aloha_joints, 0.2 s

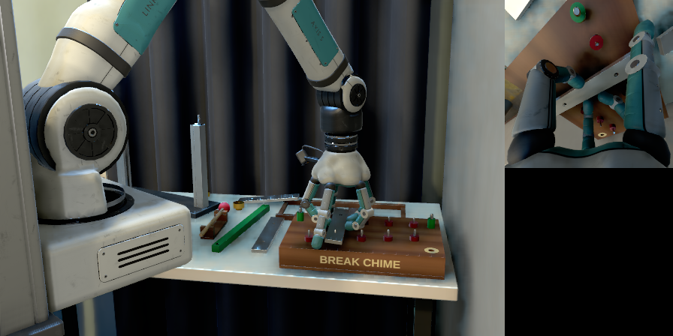R joints 3 32 108 0 39 53, 572 -24 52, 1 0 -100, 55 -83 0, 31, tips 0 -24 132, 95 -31 143, 14 18 133, -14 18 133, -98 -32 141. Torso joints 628. Base. Camera -286 -704 448, 66 71 -25, 73 -69 -2
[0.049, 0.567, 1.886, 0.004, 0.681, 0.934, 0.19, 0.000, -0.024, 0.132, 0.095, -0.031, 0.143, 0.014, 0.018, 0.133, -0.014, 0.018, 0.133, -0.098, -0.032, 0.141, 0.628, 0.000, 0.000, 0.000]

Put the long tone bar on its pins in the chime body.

[0.059, 0.575, 1.874, 0.007, 0.685, 0.923, 0.10, 0.000, -0.010, 0.122, 0.100, -0.033, 0.140, 0.012, 0.006, 0.126, -0.012, 0.006, 0.127, -0.100, -0.032, 0.140, 0.628, 0.000, 0.000, 0.000]
